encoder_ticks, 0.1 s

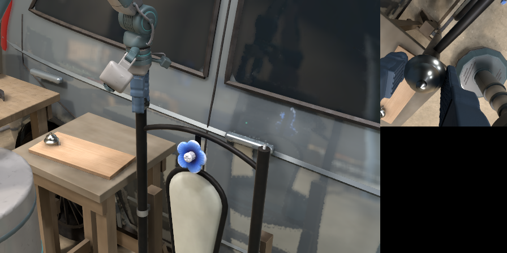R joints 31 34 106 0 41 -123, 480 -275 992, -1 1 -100, -100 -2 1, 46. Torso joints 261. Base. Camera -802 -616 1623, 88 14 -46, 17 -99 3
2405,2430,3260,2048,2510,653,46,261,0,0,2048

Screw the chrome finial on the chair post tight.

2393,2427,3267,2048,2504,984,36,261,0,0,2048
